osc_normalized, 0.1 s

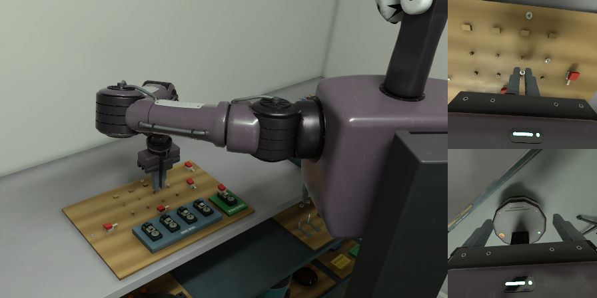R 369 -58 41, 0 0 -100, 0 -100 0, 110. L 437 419 51, 0 0 -100, 53 -85 0, 9. Base. Camera -682 472 888, 83 -17 -53, -15 -99 8

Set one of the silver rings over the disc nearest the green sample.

[-0.002, -0.001, 0.001, 0.000, 0.000, 0.000, -1.00, -0.104, -0.136, 0.023, 0.000, 0.000, 0.000, 0.85, 0.000, 0.000, 0.000]
